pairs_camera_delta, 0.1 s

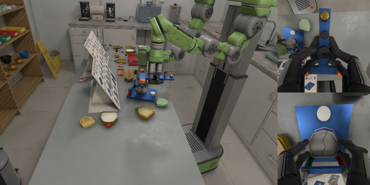R 16 -29 1271, -6 84 54, -23 52 -83, 76, tips 19 -47 147, 18 45 147, -18 45 147, -18 -47 147. L 76 -83 931, -6 84 54, 2 54 -84, 25, tips 18 20 145, 18 -21 145, -18 -21 145, -18 20 145. Base. Camera 710, 5 -84 -54

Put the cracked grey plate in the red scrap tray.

R: position x=+3 y=-45 z=-27 grip=-15 thumb thumb_x=+0 thumb_y=+9 thumb_z=-1 index index_x=+0 index_y=-20 index_z=-2 middle middle_x=+0 middle_y=-21 middle_z=-2 ring ring_x=+0 ring_y=+23 ring_z=-2 | L: position x=+1 y=-1 z=+0 rotation rx=-0.1 ry=+0.0 rz=+0.0 grip=-15 thumb thumb_x=+0 thumb_y=-23 thumb_z=-10 index index_x=+0 index_y=+36 index_z=-20 middle middle_x=+0 middle_y=+36 middle_z=-19 ring ring_x=+0 ring_y=-35 ring_z=-18 | base forward=+0 left=+0 turn_left=+0.0
